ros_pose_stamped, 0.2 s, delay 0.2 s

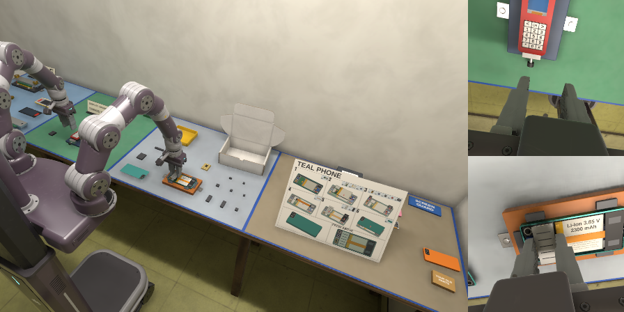R 430 -259 51, 0 0 -100, 1 -100 0, 24. L 398 314 135, 0 0 -100, 0 -100 0, 40. Base. Camera -344 -814 1008, 70 25 -67, 40 -91 8
right_pose: {position: {x: 0.4304, y: -0.2590, z: 0.0505}, orientation: {x: -1.000, y: -0.005, z: 0.001, w: 0.000}}
right_gripper: {position: 0.0237}
left_pose: {position: {x: 0.3976, y: 0.3137, z: 0.1351}, orientation: {x: 1.000, y: 0.002, z: -0.002, w: 0.001}}
left_gripper: {position: 0.0396}
base: {forward: 0.0000, left: 0.0000, turn_left: 0.000}

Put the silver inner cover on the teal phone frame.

right_pose: {position: {x: 0.4259, y: -0.2591, z: 0.0397}, orientation: {x: -1.000, y: -0.001, z: -0.002, w: 0.002}}
right_gripper: {position: 0.0226}
left_pose: {position: {x: 0.3975, y: 0.3137, z: 0.1351}, orientation: {x: 1.000, y: 0.002, z: -0.002, w: 0.001}}
